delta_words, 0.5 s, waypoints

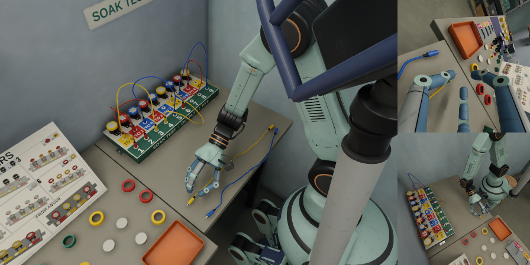R -34 719 389, -48 55 -68, -86 -42 28, 34, tips 0 -27 146, 21 12 147, -21 12 147. Base. Camera 781, -2 76 65, 100 3 0

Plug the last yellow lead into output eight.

R left 1 away 1 tipaway 6 cw 2 tipright 6 open 2t500500500i501501500m498501500 B500500500
